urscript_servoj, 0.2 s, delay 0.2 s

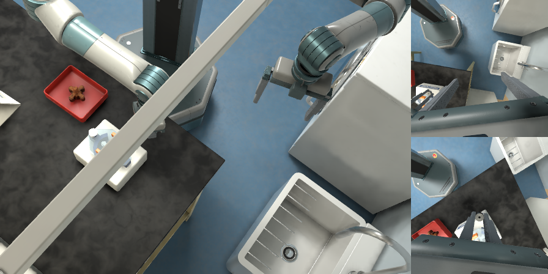R joints 88 -8 -92 66 -91 87 -46, 614 173 162, 0 0 -100, 86 51 0, 23. L joints 113 74 -95 107 -79 104 -146, 503 489 335, 1 0 -100, 0 100 0, 128. Torso joints 758. Camera 1070 331 1282, -40 0 -92, -30 94 13
servoj([1.5387, -0.1435, -1.6104, 1.1561, -1.5859, 1.5234, -0.8098]) # right
rq_move(208) # right
servoj([1.9688, 1.2880, -1.6606, 1.8675, -1.3827, 1.8105, -2.5442]) # left
rq_move(0) # left
set_torso([0.758])

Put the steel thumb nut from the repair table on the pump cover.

servoj([1.5456, -0.1675, -1.6065, 0.8567, -1.5749, 1.5277, -1.6886]) # right
rq_move(228) # right
servoj([1.9690, 1.2889, -1.6604, 1.8681, -1.3826, 1.8107, -2.5445]) # left
